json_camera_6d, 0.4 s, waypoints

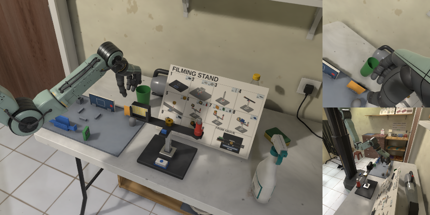R -144 -75 1184, -1 79 61, 43 -55 72, 30, tips 19 31 148, 31 81 150, 8 81 150, -13 48 80. Camera 862, 2 -79 -62
{"arm": {"position": [-0.144, -0.075, 1.184], "rotation": [-0.903, -0.274, 0.331, 0.429, -0.551, 0.716], "gripper": 0.030, "thumb": [0.019, 0.031, 0.148], "index": [0.031, 0.081, 0.150], "middle": [0.008, 0.081, 0.150], "ring": [-0.013, 0.048, 0.080]}}

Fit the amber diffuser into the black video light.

{"arm": {"position": [-0.158, -0.044, 1.223], "rotation": [-0.903, -0.273, 0.331, 0.429, -0.557, 0.711], "gripper": 0.030, "thumb": [0.020, 0.031, 0.148], "index": [0.032, 0.081, 0.150], "middle": [0.008, 0.082, 0.150], "ring": [-0.013, 0.048, 0.080]}}
